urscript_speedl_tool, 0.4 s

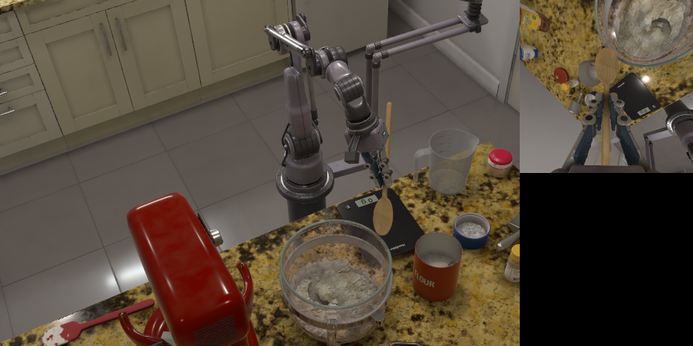R 165 1117 1088, 29 94 -18, -85 34 40, 9. Camera 2345, -7 70 71, 100 9 0

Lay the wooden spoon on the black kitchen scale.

speedl(in_tool([-0.172, 0.061, 0.125, -0.10, 0.49, -0.36]), a=5)
rq_move(255)
